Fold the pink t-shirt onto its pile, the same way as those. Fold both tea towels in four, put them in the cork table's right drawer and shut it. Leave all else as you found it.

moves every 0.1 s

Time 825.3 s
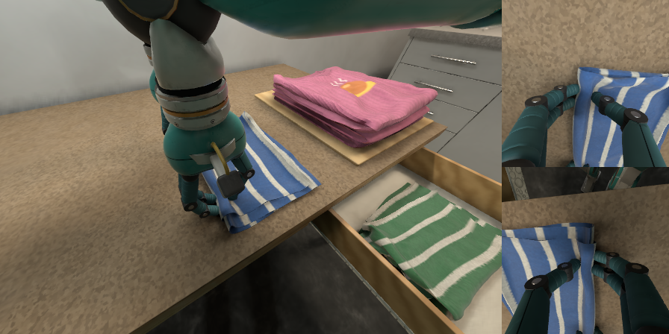C546 R490557287503600501413503452015t500485646i512519647m488516647e563490284 L469557328503600501588497548017t500516646i512484647m488479647e415468284 E500546

R504502502t500506500i500493500m500494500 L504502502t500495500i500506499m500507499
R504502502t500507499i500493499m500494499 Lt500494500i500508499m500506500
R504502502t500507499i500492499m500492499 L504502502t500494500m500506500
R504502502t500505499i500491499m500497499 L504502502t500498499i500504498m500507499
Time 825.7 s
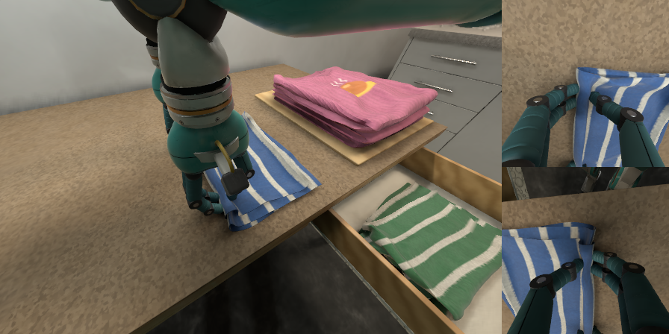C546 R491556287502600501413503452008t500490646i512516648m488514648e564490284 L470557328503600501588497548013t500513647i512484649m488482648e416468285 E500546

Rt500501500 Li500504498m500509499
R503503501t500500499i500491498 L502502501t500489495i500512495m500510496
R503503501i500490498 Lt500480491i500518493m500516493
R503502501 Lt500474487i500522491m500520491
